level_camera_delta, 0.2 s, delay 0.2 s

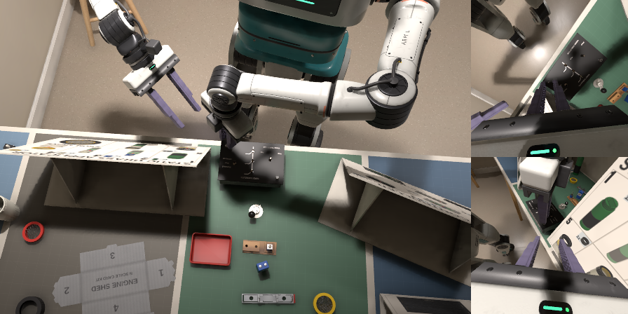R -123 898 468, 53 72 -45, -65 0 -76, 50. L -21 933 417, 0 100 0, 64 0 -77, 20. Base. Camera 1023, 0 93 37, 100 0 0

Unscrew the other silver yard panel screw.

R500500500 L496527502500567500500 B500500500
